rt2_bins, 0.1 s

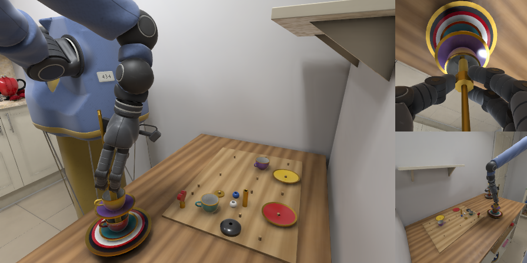R 528 -347 180, -24 -21 -95, 58 -81 4, 13, tips 0 -17 176, 15 18 177, -15 19 177. Base. Camera 954 -622 475, -50 79 -35, 85 53 -1

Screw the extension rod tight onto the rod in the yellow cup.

0 128 128 126 128 128 128 255 128 128 128 128 128 128 128 128 128 128 128 128
